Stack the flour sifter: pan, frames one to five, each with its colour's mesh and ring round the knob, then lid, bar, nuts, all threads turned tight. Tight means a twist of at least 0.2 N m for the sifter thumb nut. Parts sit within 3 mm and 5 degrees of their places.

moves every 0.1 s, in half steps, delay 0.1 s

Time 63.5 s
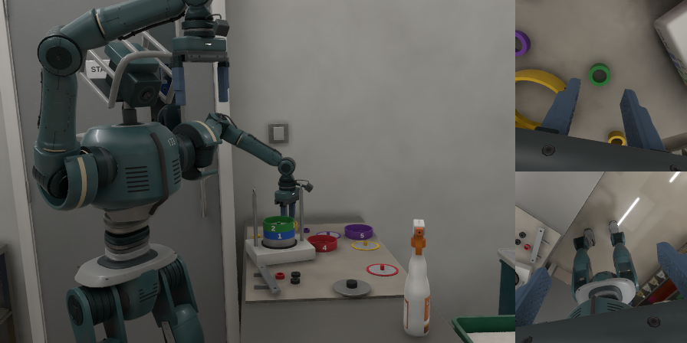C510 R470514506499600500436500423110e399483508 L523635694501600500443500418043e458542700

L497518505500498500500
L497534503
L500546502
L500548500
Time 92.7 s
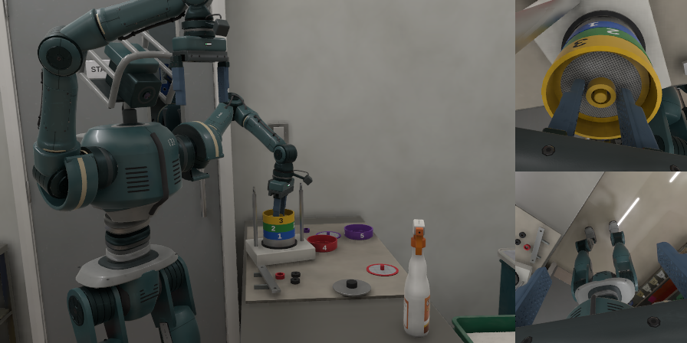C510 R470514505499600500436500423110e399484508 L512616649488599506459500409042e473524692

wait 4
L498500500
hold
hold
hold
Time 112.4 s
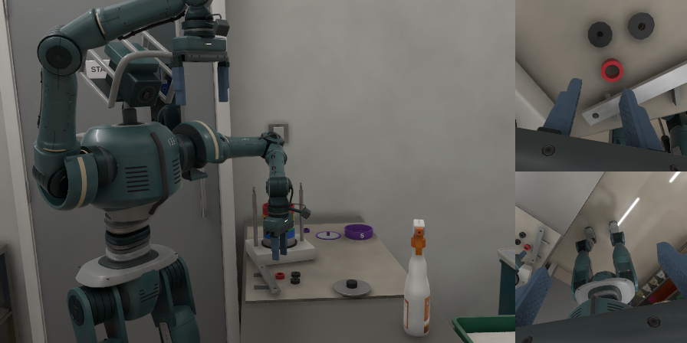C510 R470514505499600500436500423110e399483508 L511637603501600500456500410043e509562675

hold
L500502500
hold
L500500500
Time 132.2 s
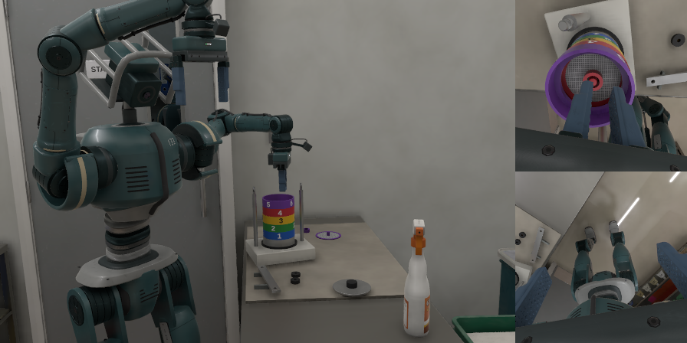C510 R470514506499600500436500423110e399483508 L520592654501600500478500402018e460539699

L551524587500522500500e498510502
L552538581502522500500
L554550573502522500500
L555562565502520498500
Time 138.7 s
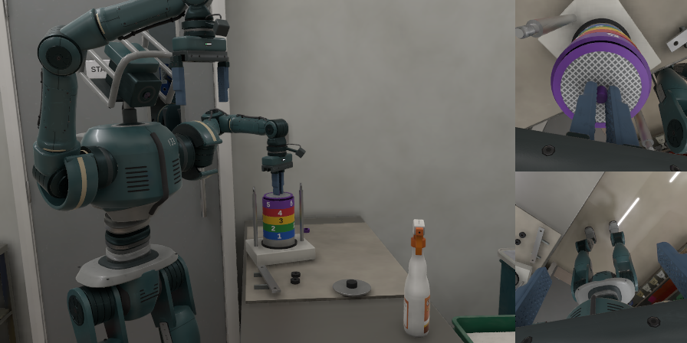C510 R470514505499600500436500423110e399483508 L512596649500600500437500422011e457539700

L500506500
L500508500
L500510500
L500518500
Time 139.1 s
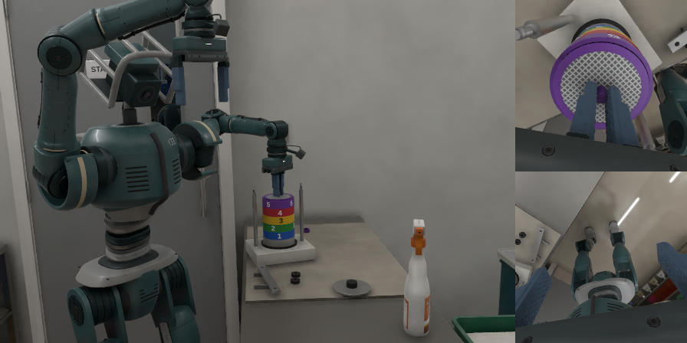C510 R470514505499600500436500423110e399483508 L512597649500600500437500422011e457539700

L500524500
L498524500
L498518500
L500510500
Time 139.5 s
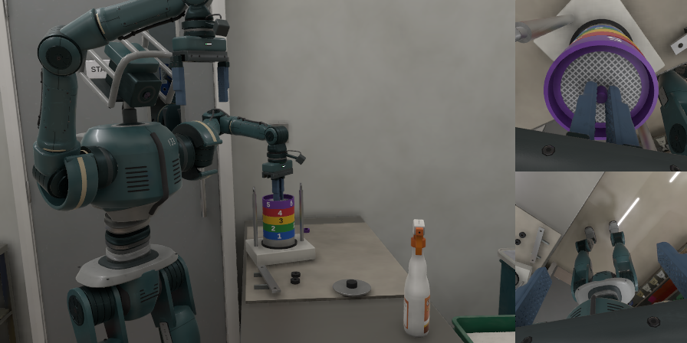C510 R470514505499600500436500423110e399483508 L512602649500600500437500422011e457538699

L500504500
L500502500
hold
hold
L500502500500500500514
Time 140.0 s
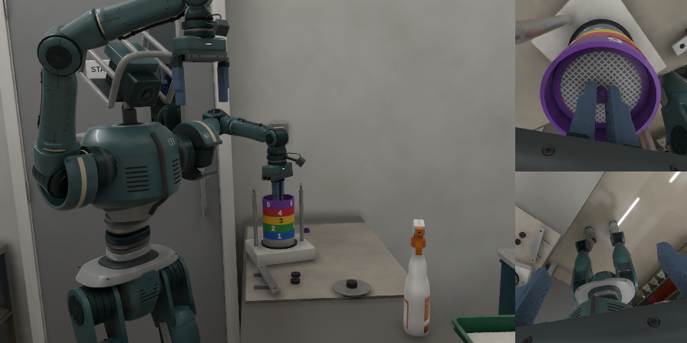C510 R470514505499600500436500423110e399483508 L512603649500600500437500422011e457538699

hold
hold
hold
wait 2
L502478500
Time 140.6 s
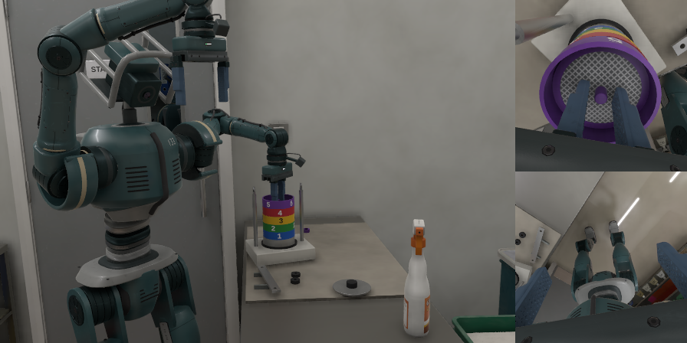C510 R470514505499600500436500423110e399483508 L512603649500600500437500422025e457538699

L505456505
L518450532e485502501
L533458564e481506502
L543480585e483504502
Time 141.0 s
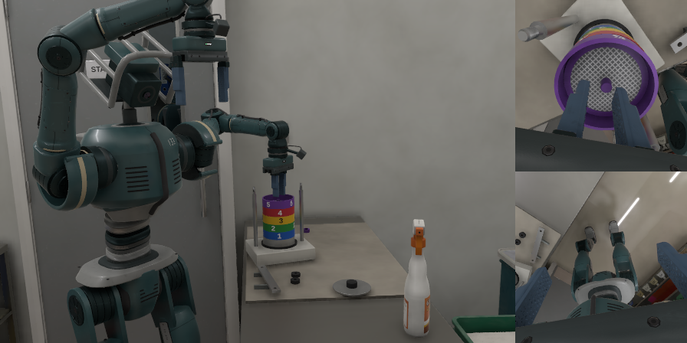C510 R470514505499600500436500423110e399483508 L516594656500600500437500422025e455539700

L545506594e489502502
L541530593e500504500
L538544590e504508501
L535556583e510514502
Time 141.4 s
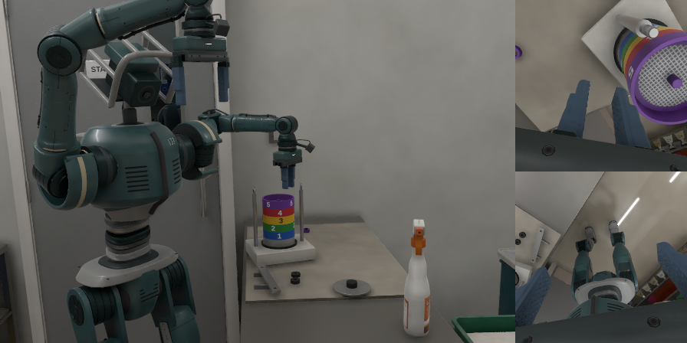C510 R470514505499600500436500423110e399483508 L524597673500600499437500422025e454540700

L532564577
L531570574
L531572574
L531572574
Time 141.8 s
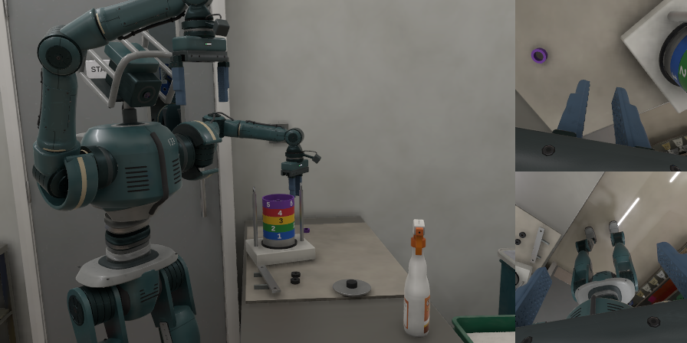C510 R470514505499600500436500423110e399483508 L532613692500600499437499422025e458543700

L531572572
L531572572
L529572572500500498518
L526568561
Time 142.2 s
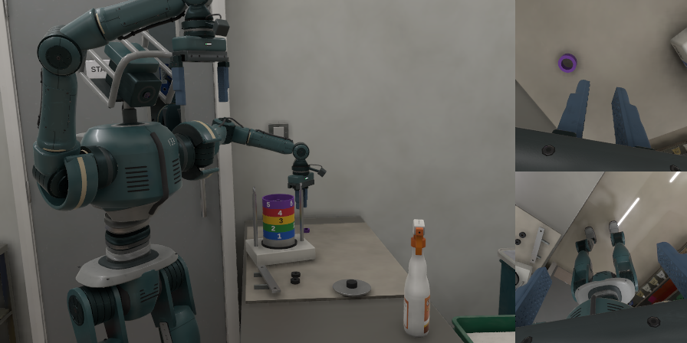C510 R470514505499600500436500423110e399483508 L538628708500600499437499422028e468549699

L520562547
L511546525
L504530509502500500500
L502512502
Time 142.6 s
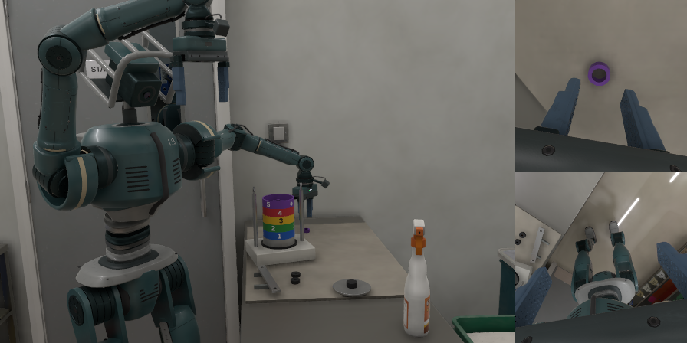C510 R470514506499600500436500423110e399483508 L541638714500600499437500422043e474553698

hold
hold
hold
L500518498e500514498
L500536498e511518496
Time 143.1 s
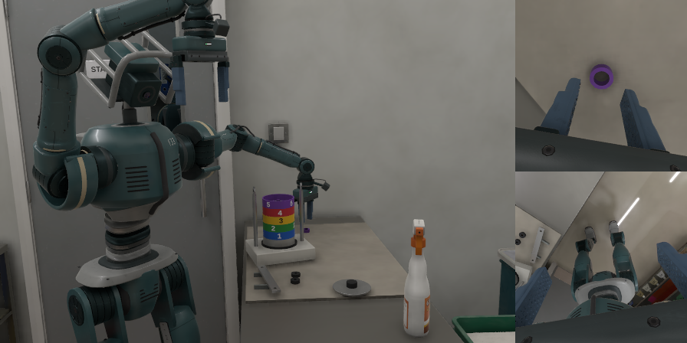C510 R470514505499600500436500423110e399483508 L541639715500600500437500422043e475554697

L500542500
L500540500
L500530500
L500518500
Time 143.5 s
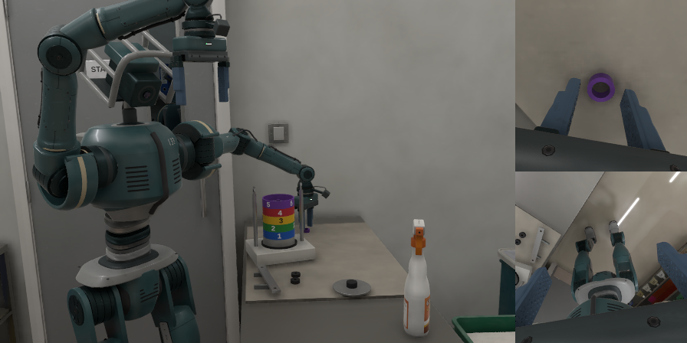C510 R470514505499600500436500423110e399483508 L541648714500600500437500422043e478557696

hold
hold
L500500500500500500481
hold
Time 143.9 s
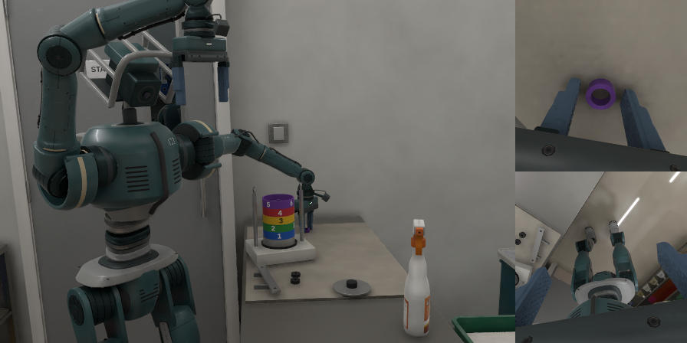C510 R470514505499600500436500423110e399483508 L541649714500600500437500422043e478557696

hold
hold
hold
hold
L500480498
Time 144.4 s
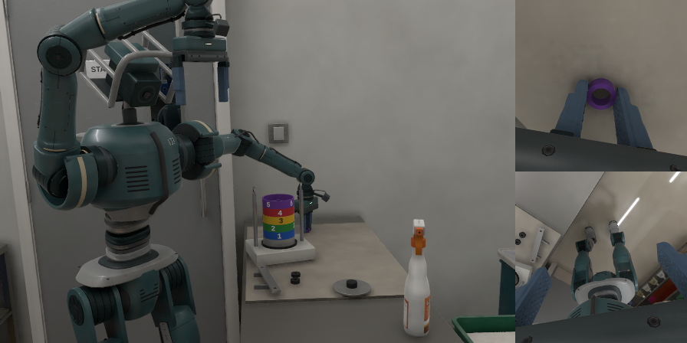C510 R470514505499600500436500423110e399483508 L541650714500600500437500422027e478557696

L498456491
L488434473
L480420453
L474416439
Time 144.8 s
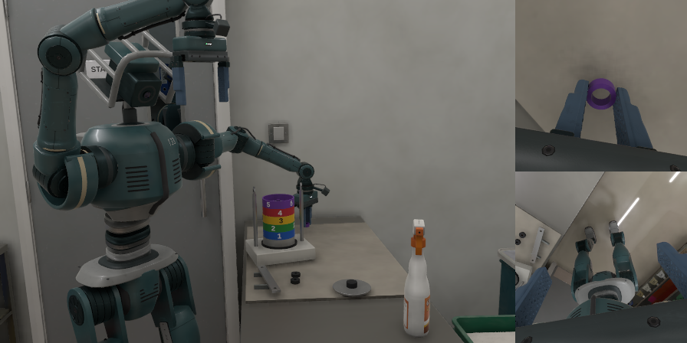C510 R470514506499600500436500423110e399483508 L539637709500600500437500422027e471551699

L472420430
L473422427e452472506
L473422429e460480504
L472422430
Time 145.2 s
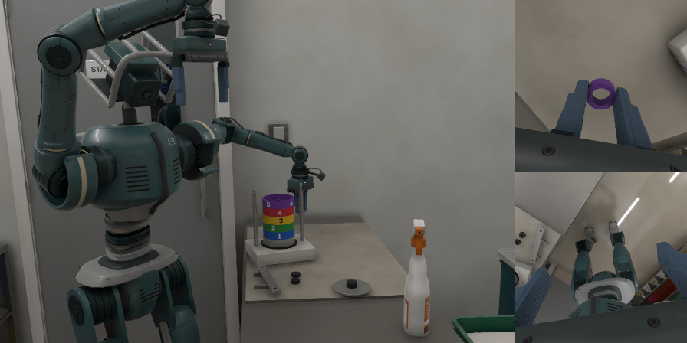C510 R470514505499600500436500423110e399483508 L533619694501600501437501422027e460544700

L473420429
L472422430
L471424428
L468432423
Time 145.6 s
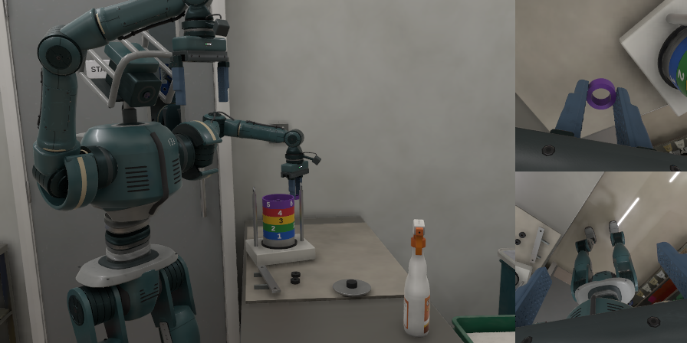C510 R470514505499600500436500423110e399483508 L527602679501600501437501422027e455539700

L463446416e490494500
L456464409e498500500
L455482406e504502501
L458500413
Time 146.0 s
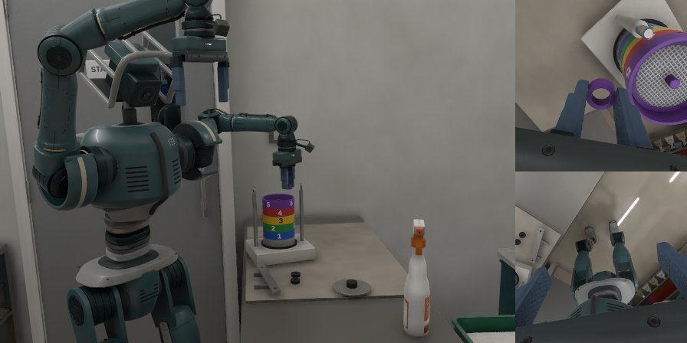C510 R470514505499600500436500423110e399483508 L519593663501600501437501422027e454538700

L462512428
L474516451
L489516475
L498510491
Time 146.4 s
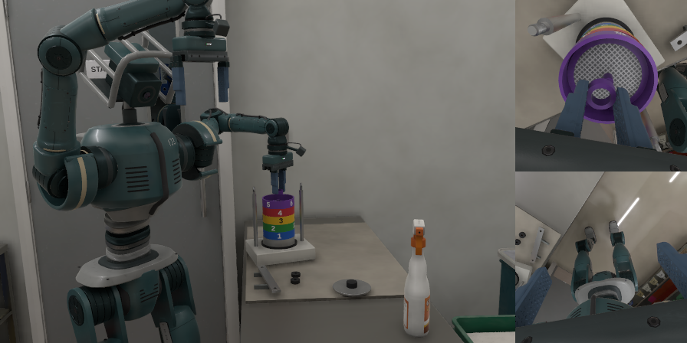C510 R470514505499600500436500423110e399483508 L512596649500600500437500422027e456538699

hold
hold
L500504500
L500510502
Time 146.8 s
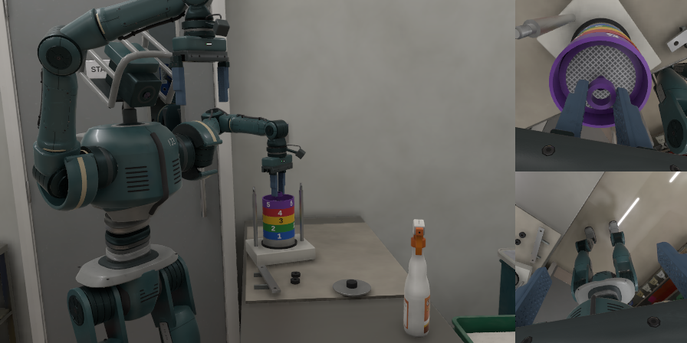C510 R470514505499600500436500423110e399483508 L512597649500600500437500422027e457538699

L500518502
L500520500
L500522498
L500520500
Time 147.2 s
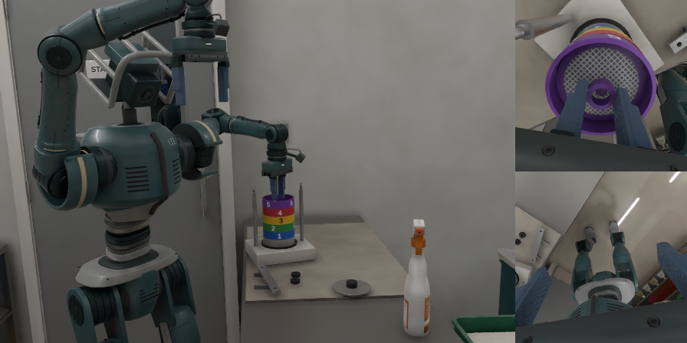C510 R470514505499600500436500423110e399483508 L512601649500600500437500422027e457538699

L500514500
L500508500500500500514
hold
hold
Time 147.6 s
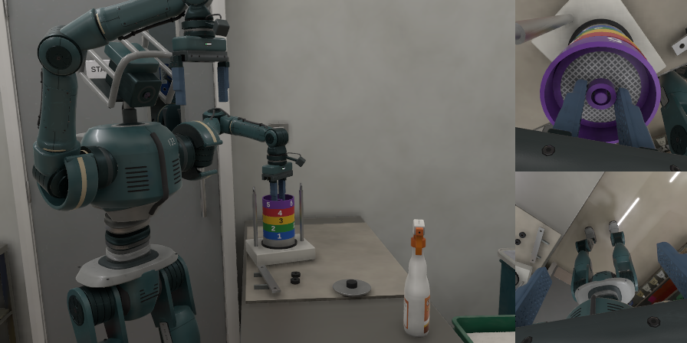C510 R470514505499600500436500423110e399483508 L512603649500600500437500422041e457538699

hold
hold
hold
L498480500e493506503
L501458496e498504502
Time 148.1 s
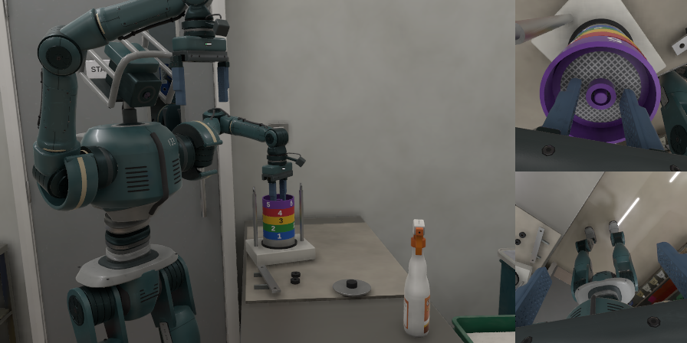C510 R470514505499600500436500423110e399483508 L512602649500600500437500422041e457538699

L529452482500494498500e535504497
L559462464500486500500e582508491
L580486450500482500500
L587512447500480500500
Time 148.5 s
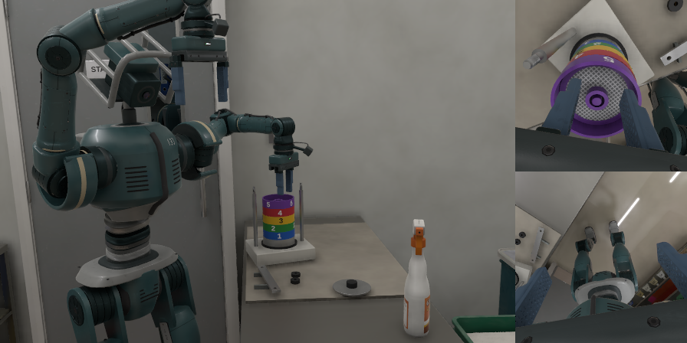C510 R470514505499600500436500423110e399483508 L525594641500600500445500416041e471540697

L586530453500482500500
L585538459500484500500
L586546463500484498500
L587550468500484498500
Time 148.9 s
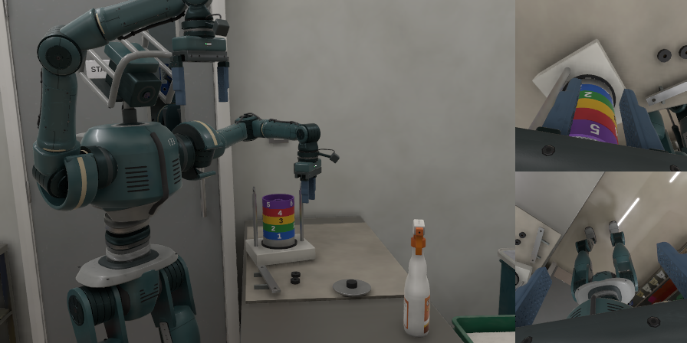C510 R470514505499600500436500423110e399483508 L541601633500600500455500411041e492545689

L584552471500486498500
L584554473498486498500
L584554473498486498500
L584552473500486498500
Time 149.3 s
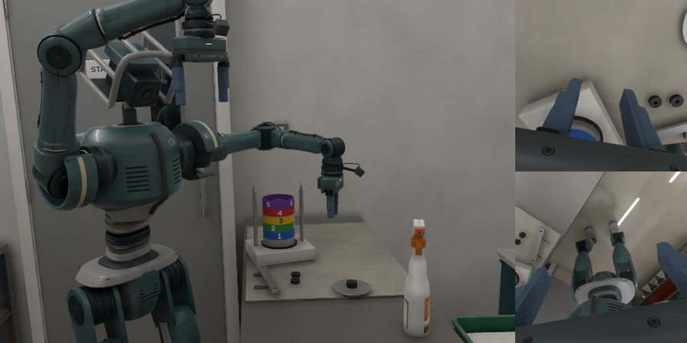C510 R470514506499600500436500423110e399483508 L561614626500600499466499406041e505553679

L586552472500486498500
L588552472500486498500
L588552472500484498500
L586550474500486498500e546532418
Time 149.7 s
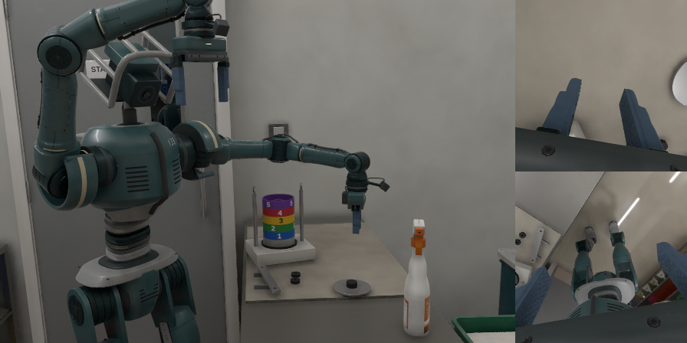C510 R470514505499600500436500423110e399483508 L577624620499600499476499403041e517563664

L575550477500488498500
L559546482501490496505
L537538492
L517524498500498498500
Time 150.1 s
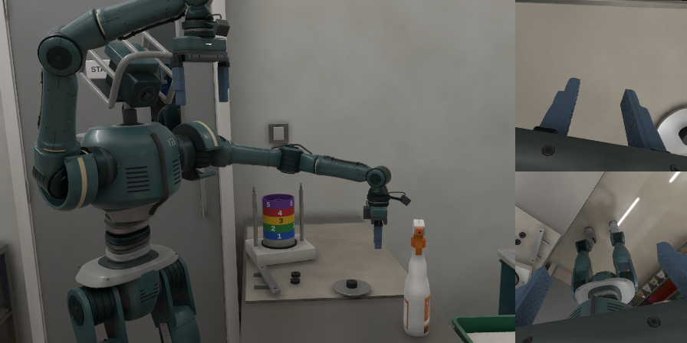C510 R470514505499600500436500423110e399483508 L589633616500600499483499401046e523568650

L506512501
hold
hold
hold
hold
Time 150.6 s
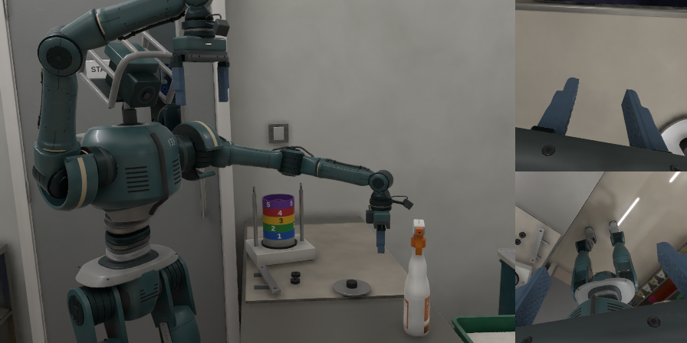C510 R470514505499600500436500423110e399483508 L590635616500600499483500401046e523569649

hold
B500499500
B500495500
B500490500
B501484500
B502479500
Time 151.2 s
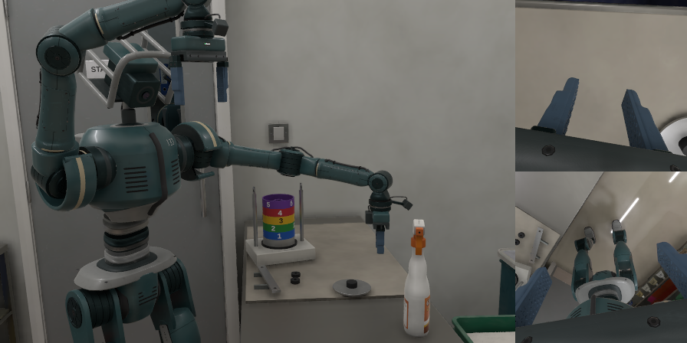C510 R468514503499600500436500423110e397483505 L588635613500600499483499401046e521569646

B502474501
B502470501
B502467501
B502466501
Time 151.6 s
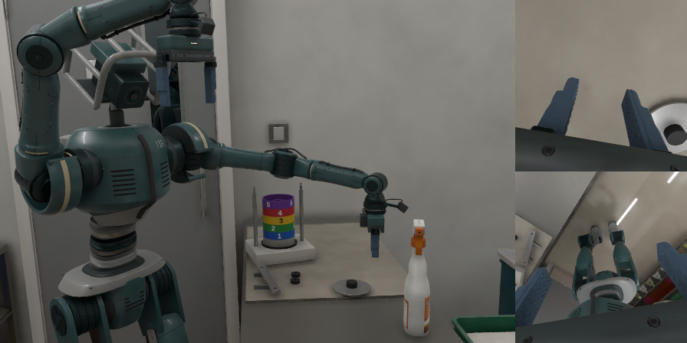C510 R461514492499600500436500423110e390483495 L580635603500600499484499401046e513569636

B502464501
B502464501
B502464501
B502466500
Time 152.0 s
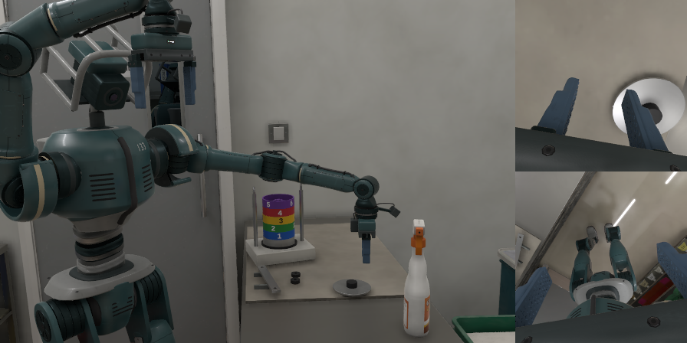C510 R453514481499600500436500423110e381483482 L572635593500600499484500401046e504569624

B502468500
B502471501
B502475501
B501480500
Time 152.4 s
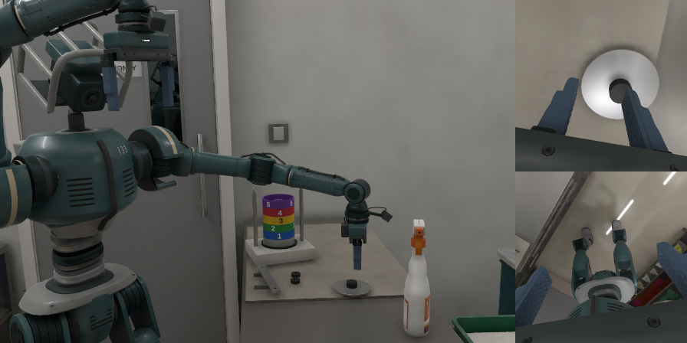C510 R445514470499600500436500423110e373483472 L564635582500600500484500401046e496569614

B501484500
B501490500
hold
hold
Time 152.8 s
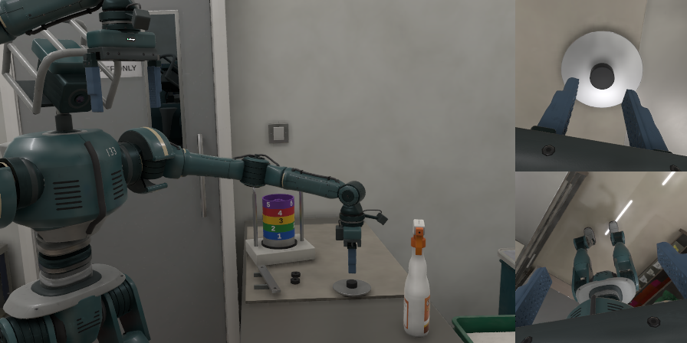C510 R441514465499600500436500423110e371483468 L560635577500600500484500401046e494569610

hold
hold
hold
hold
